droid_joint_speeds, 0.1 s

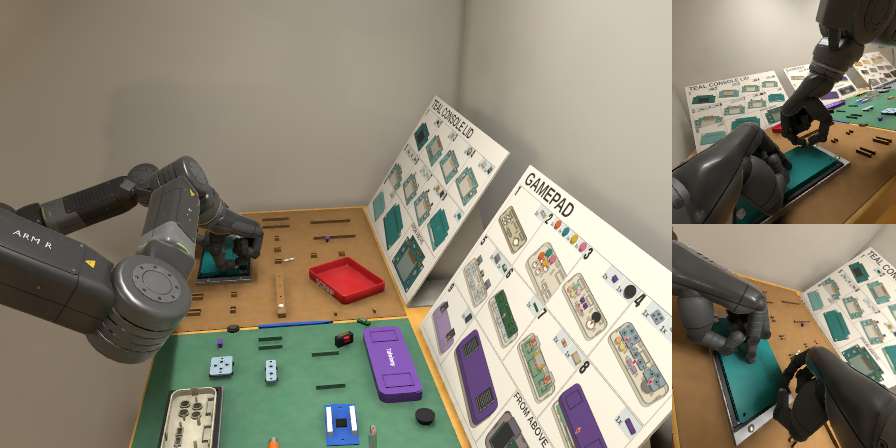R joints 54 9 -73 93 25 -78 53, 463 87 20, 0 0 -100, 92 38 0, 0, tips 18 35 106, 20 54 109, 7 45 63, -10 43 56, -22 42 51. L joints 3 21 2 103 79 -57 -33, 446 161 25, 18 -63 -76, -77 39 -51, 0, tips 21 -44 80, 17 -50 125, 6 -43 74, -10 -40 66, -22 -39 60. Torso joints 332. Base. Camera 279 -889 538, 33 85 -41, 93 -36 -1

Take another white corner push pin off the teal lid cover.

[0.02, 0.00, 0.01, 0.00, 0.02, -0.01, -0.01, 1.00, 0.002, -0.010, 0.006, -0.003, 0.022, 0.013, 0.000, 0.000, 0.000, 0.000, 0.000, 0.000, 0.000, 0.000, 0.000, 0.00, 0.00, 0.00, 0.00, 0.00, 0.00, 0.00, 1.00, 0.000, 0.000, 0.000, 0.000, 0.000, 0.000, 0.000, 0.000, 0.000, 0.000, 0.000, 0.000, 0.000, 0.000, 0.000, 0.000, 0.000, 0.000, 0.00]
